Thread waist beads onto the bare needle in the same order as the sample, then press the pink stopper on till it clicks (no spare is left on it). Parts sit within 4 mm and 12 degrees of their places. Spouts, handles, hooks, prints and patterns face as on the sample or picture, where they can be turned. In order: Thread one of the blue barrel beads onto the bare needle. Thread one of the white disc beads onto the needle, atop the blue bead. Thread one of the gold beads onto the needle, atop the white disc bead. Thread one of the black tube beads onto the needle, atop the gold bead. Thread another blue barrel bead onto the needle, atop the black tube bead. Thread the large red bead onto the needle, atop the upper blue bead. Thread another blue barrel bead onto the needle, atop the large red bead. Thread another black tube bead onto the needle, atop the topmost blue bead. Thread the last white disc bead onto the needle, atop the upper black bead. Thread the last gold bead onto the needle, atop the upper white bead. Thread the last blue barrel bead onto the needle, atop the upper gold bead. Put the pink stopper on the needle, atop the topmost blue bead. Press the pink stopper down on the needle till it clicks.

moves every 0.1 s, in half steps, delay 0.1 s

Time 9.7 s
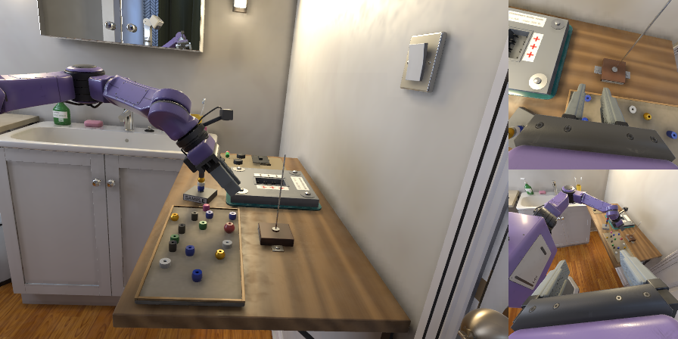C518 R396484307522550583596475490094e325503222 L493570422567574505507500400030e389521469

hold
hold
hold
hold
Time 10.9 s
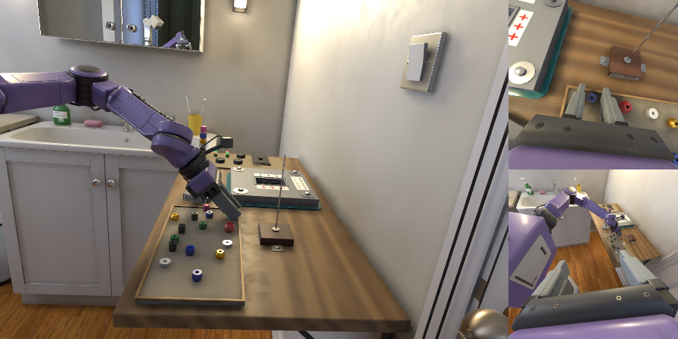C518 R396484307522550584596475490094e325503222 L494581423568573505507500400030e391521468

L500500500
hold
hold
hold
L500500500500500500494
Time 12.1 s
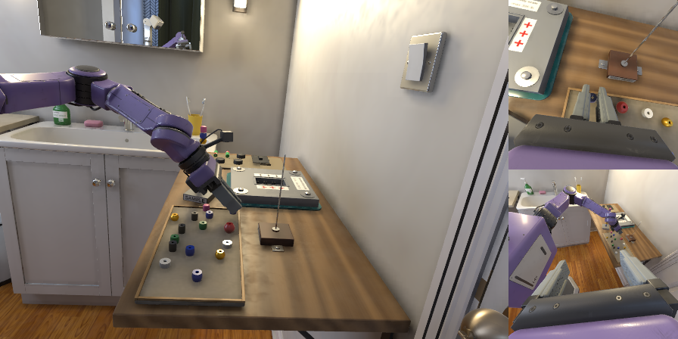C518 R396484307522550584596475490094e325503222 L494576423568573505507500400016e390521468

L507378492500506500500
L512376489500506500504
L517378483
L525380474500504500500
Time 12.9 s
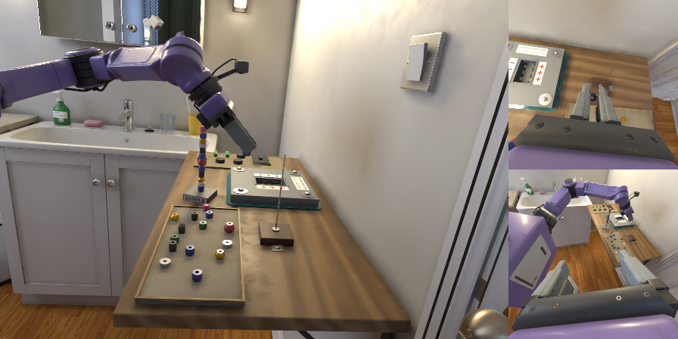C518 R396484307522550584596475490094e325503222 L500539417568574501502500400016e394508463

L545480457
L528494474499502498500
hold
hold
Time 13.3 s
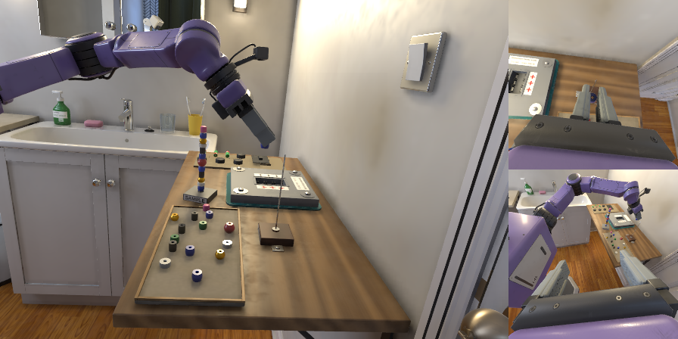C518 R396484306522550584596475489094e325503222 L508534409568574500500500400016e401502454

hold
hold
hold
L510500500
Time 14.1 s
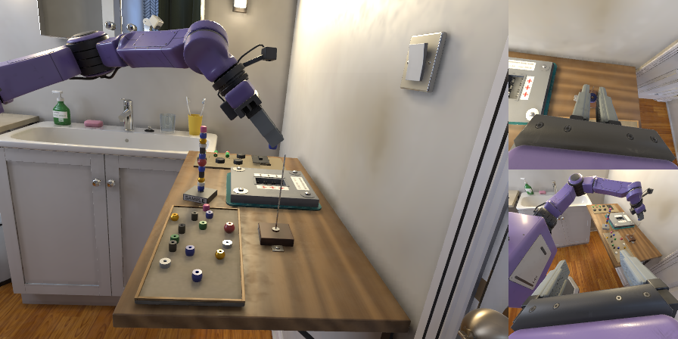C518 R396484307522550583596475490094e325503222 L513534409568574499500500400016e403501451

L532506496
hold
hold
hold
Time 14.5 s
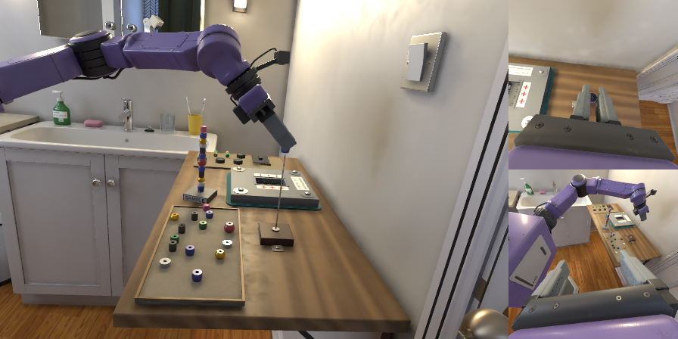C518 R396484307522550584596475490094e325503222 L518535408568573500500500400016e406501447

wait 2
L500504500
L500510503
L498520501
L498532501
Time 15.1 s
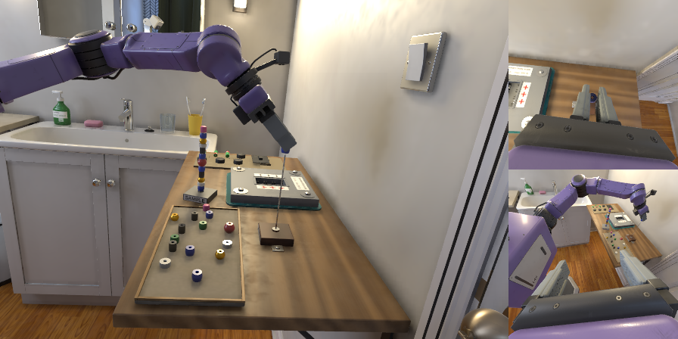C518 R396484307522550584596475490094e325503222 L518535408568573500500500400016e407501447

L500556500
L499578498
L497594500
L497600500
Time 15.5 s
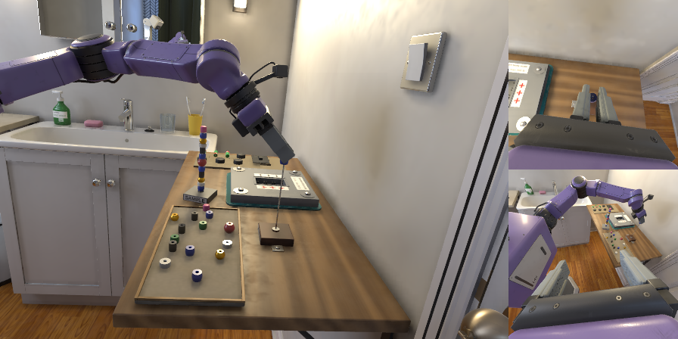C518 R396484307522550584596475490094e325503222 L518542408568573500500500400016e407503448

L498602501
L500602500
L500602500
L499600498
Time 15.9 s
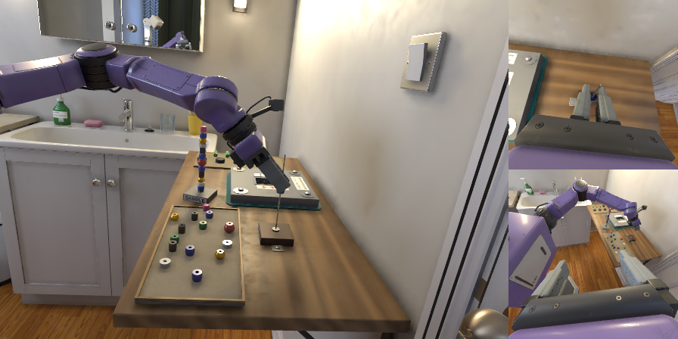C518 R396484307522550584596475490094e325503222 L518559408568573500500500400016e408508449

L499590498
L499576498
L500552500
L500530500500500500514
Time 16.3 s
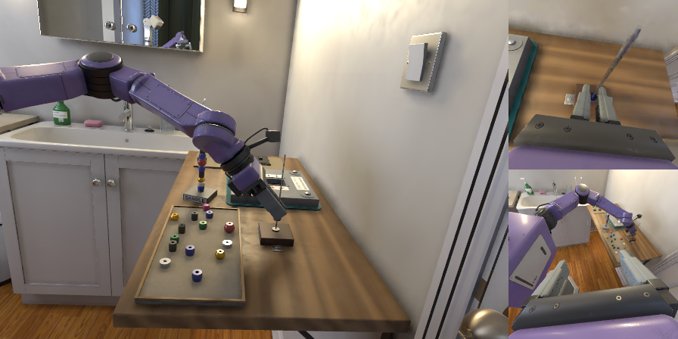C518 R396484307522550583596475490094e325503222 L518574408568573500500500400016e410513448

hold
hold
hold
hold
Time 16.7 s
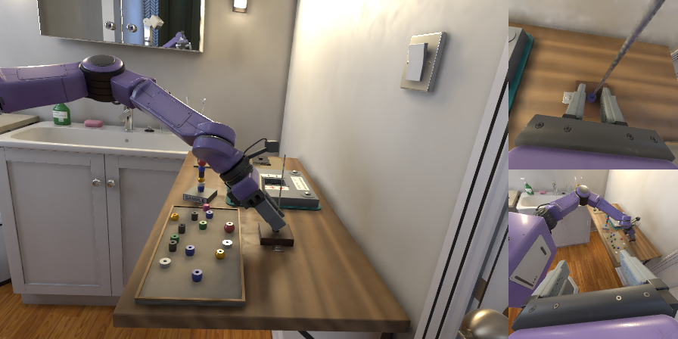C518 R396484307522550584596475490094e325503222 L518577408568573500500500400030e410514448

hold
L483494500
L462488499
L434480494
L413474487500504500500
L405470473
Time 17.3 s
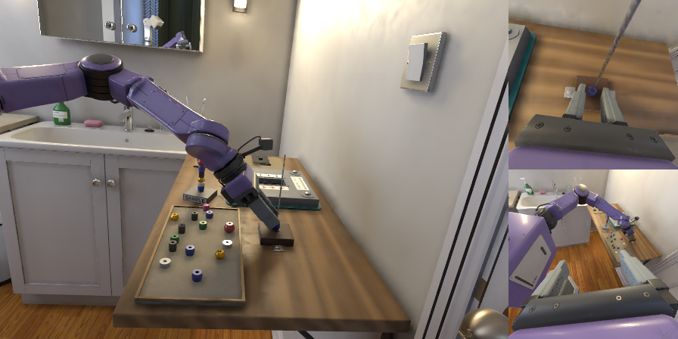C518 R397484306522550584596475490094e325503222 L514576408568573500500500400030e408513451

L406474457498506501500
L421486437498506501500
L437500425498508501500
L459512431
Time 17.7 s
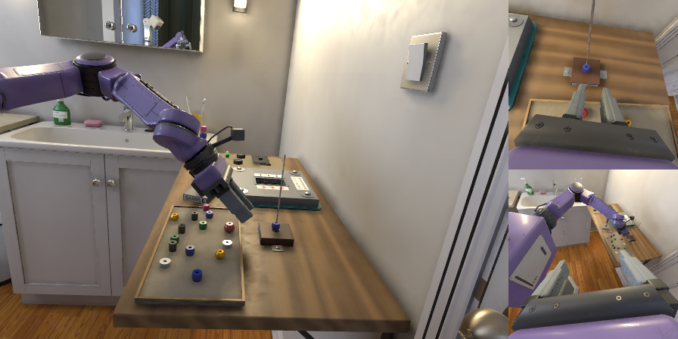C518 R396484307522550584596475490094e325503222 L498572401568573497496500400030e401513458

L478518449
L489516471
hold
hold
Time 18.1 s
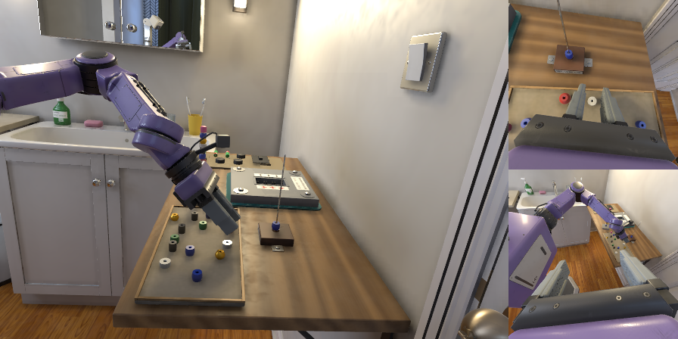C518 R396484306522550584596475490094e325503222 L494574393568573496495500400030e403512456

hold
hold
L502522499
L502542499
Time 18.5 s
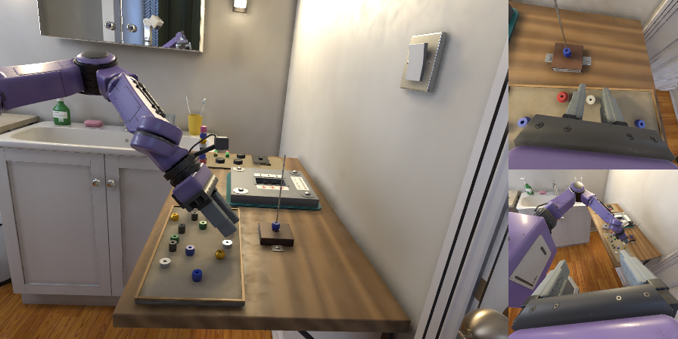C518 R396484307522550584596475490094e325503222 L494574392568573496494499400030e403512456

L502548499503500500500
L500536500
hold
hold
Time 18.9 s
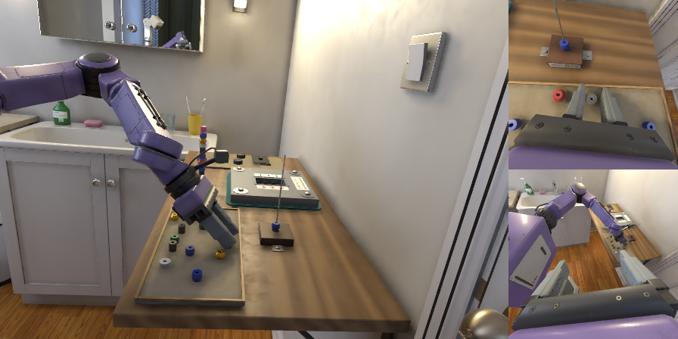C518 R396484307522550584596475490094e325503222 L494581392568573496494500400030e405513454

L500502500
L500500500500500500484
hold
L500500500
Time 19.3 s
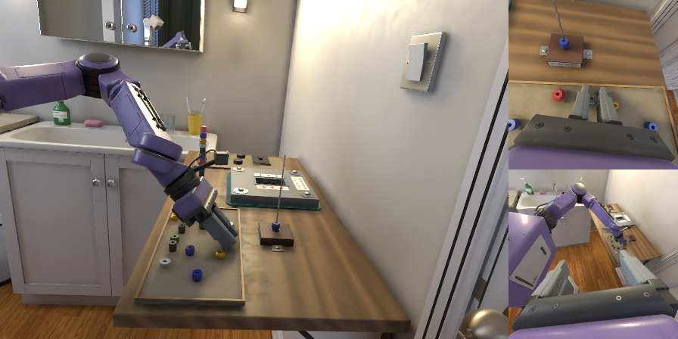C518 R396484307522550584596475490094e325503222 L494582392568573497494500400019e405513454

hold
L500500500500500500494
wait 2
L501478502
L501452502
L506416505
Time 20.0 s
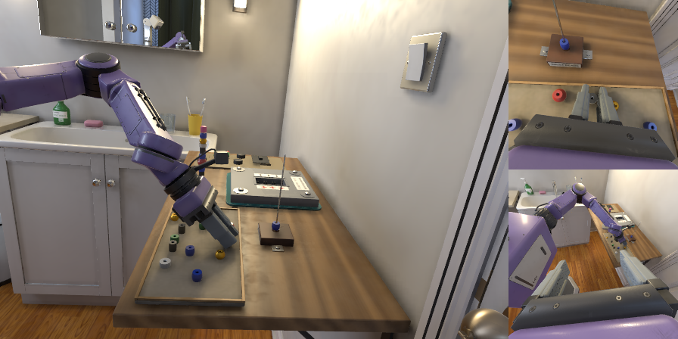C518 R396484307522550584596475490094e325503222 L494579392568573497494501400019e405512455

L510392507500498500500
L518378511500496500500
L525374517
L534374522500496500500
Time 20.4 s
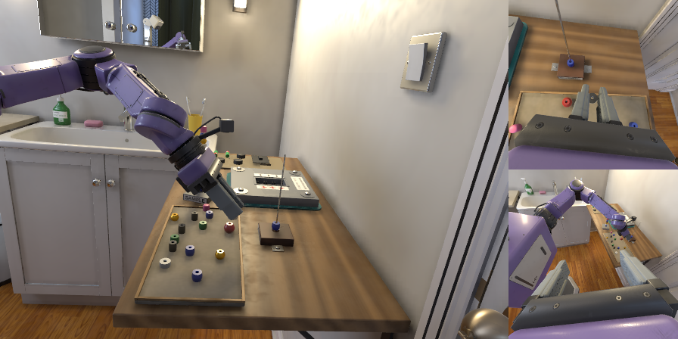C518 R396484307522550584596475490094e325503222 L496564394568573497496500400019e403509456

L542378526500496500500
L552386534500496500500
L564394540499496498500
L580414551499496498500
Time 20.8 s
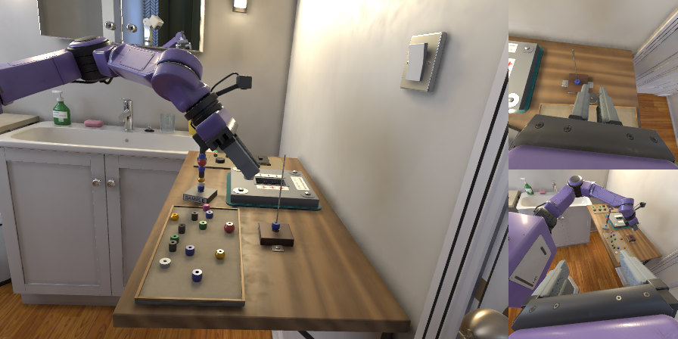C518 R396484307522550584596475490094e325503222 L503545398568574499498500400019e402504454

L589436556499496498500
L578462549
L559482539
L534494522
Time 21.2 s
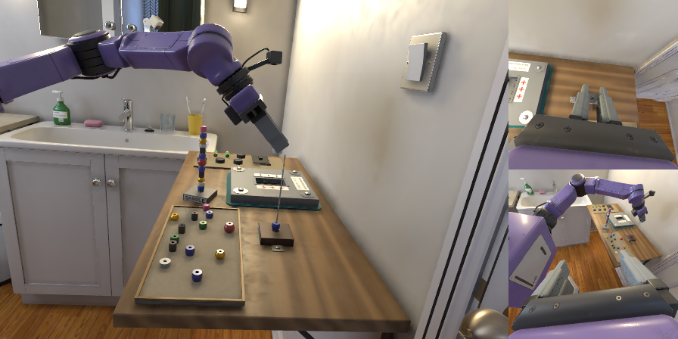C518 R396484307522550583596475489094e325503222 L516535406568574499499500400019e405501448

hold
hold
hold
hold
L500508500
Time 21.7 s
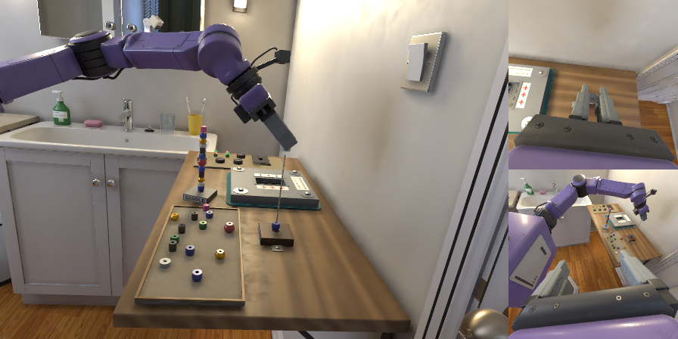C518 R396484307522550584596475490094e325503222 L519534408568573499499500400019e407501447

L500516500
L498526501
L498536501
L498562501
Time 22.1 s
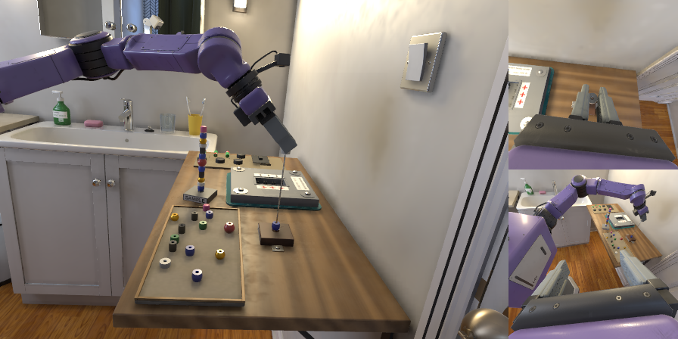C518 R396484307522550584596475490094e325503222 L519536408568573500500500400019e407501447

L500588500
L500608500
L499616498
L497618500
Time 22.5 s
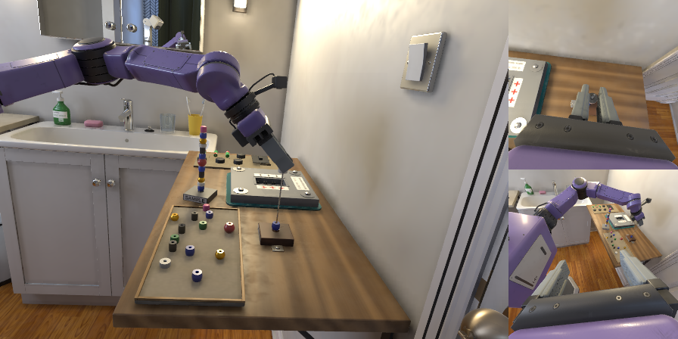C518 R396484307522550584596475490094e325503222 L519548408568573500500500400019e407505448

L497616500500500500500
L497606500
L500590500
L500560500
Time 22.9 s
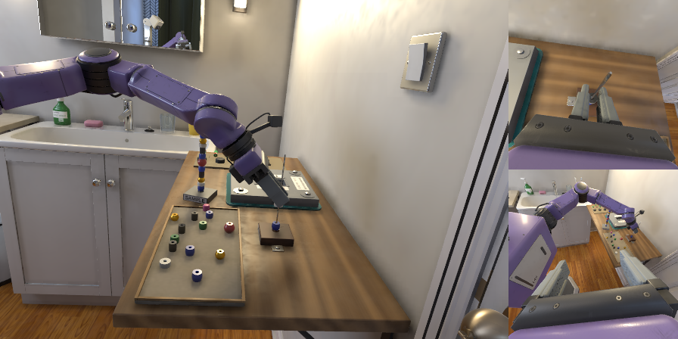C518 R396484307522550583596475490094e325503222 L518567408568573500500500400019e409511449

L500534500500500500513
hold
hold
hold
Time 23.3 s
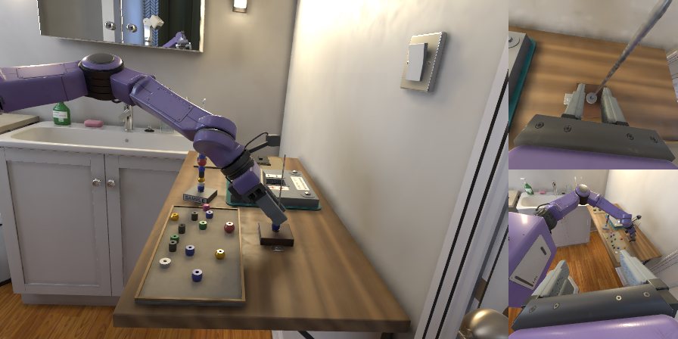C518 R396484307522550584596475490094e325503222 L519574408568573500500500400032e410513448

hold
L476496498
L451492494
L419486481501502502500
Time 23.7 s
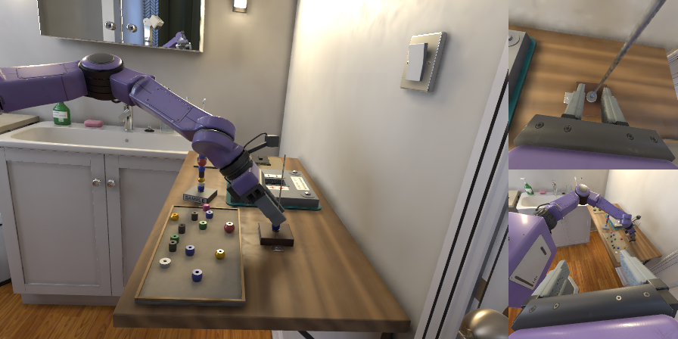C518 R397484306522550584596475490094e325503222 L517575408568573500500500400032e410513448

L398482463500506503500
L394484437499510506500
L401488417500512507500
L420500395500512507500
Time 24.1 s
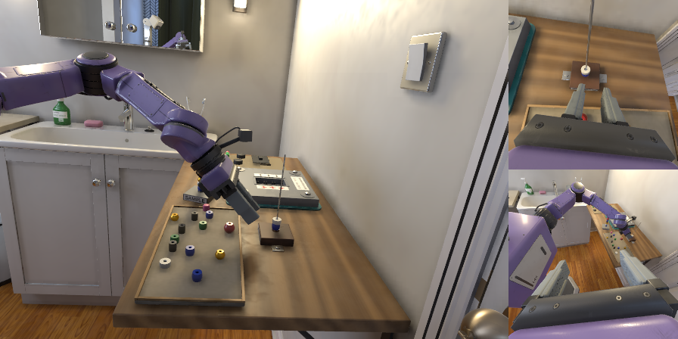C518 R396484307522550584596475490094e325503222 L502572402567574498497500400032e403512456

L440512385500512507500
L461520400501510504500
L476522428
L487516460500504503500
